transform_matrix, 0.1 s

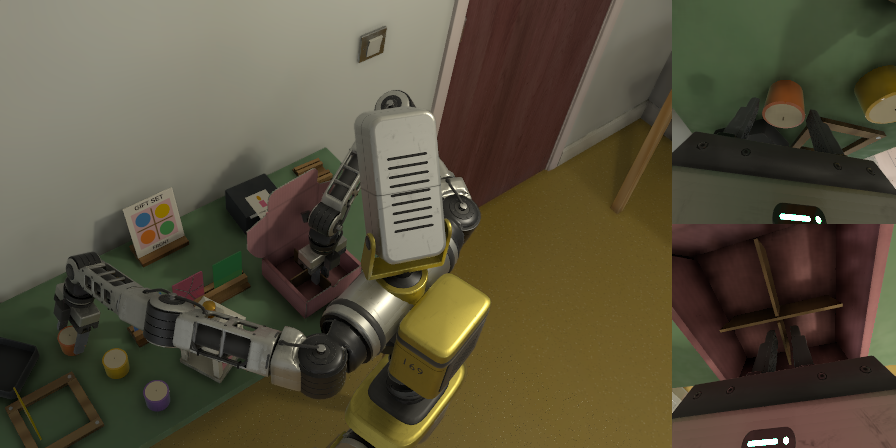R 302 -125 41, -1 0 -100, -19 -98 0, 20. L 620 367 42, 7 33 -94, -97 22 0, 67. Base. Camera -332 820 1592, 35 -54 -76, -79 -61 7
right matrix: 0.982 -0.187 -0.007 0.302 -0.187 -0.982 0.001 -0.125 -0.007 0.001 -1.000 0.041; gripper: 0.020
left matrix: -0.211 -0.975 0.074 0.620 -0.916 0.224 0.332 0.367 -0.340 0.003 -0.940 0.042; gripper: 0.067
base: 0.000 0.000 0.000

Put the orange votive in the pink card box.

right matrix: 0.982 -0.187 -0.006 0.301 -0.187 -0.982 0.002 -0.125 -0.006 -0.001 -1.000 0.042
left matrix: -0.212 -0.974 0.075 0.619 -0.916 0.225 0.332 0.367 -0.341 0.002 -0.940 0.042; gripper: 0.063
